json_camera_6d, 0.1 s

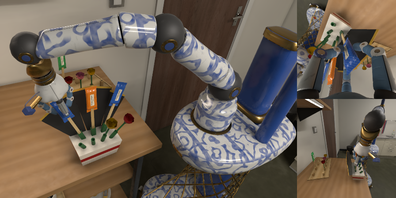R -267 34 757, 5 60 80, -60 -62 51, 28, tips 0 -14 146, 23 13 146, -22 13 146. Base. Camera 762, 12 -77 -62
{"arm": {"position": [-0.267, 0.034, 0.757], "rotation": [-0.802, 0.498, -0.330, -0.596, -0.622, 0.508], "gripper": 0.028, "thumb": [0.000, -0.014, 0.146], "index": [0.023, 0.013, 0.146], "middle": [-0.022, 0.013, 0.146]}, "base": [0.000, 0.000, 0.000]}

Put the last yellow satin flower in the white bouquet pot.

{"arm": {"position": [-0.267, 0.033, 0.757], "rotation": [-0.802, 0.498, -0.330, -0.596, -0.622, 0.508], "gripper": 0.044, "thumb": [0.000, -0.026, 0.146], "index": [0.028, 0.016, 0.146], "middle": [-0.027, 0.016, 0.146]}, "base": [0.000, 0.000, 0.000]}
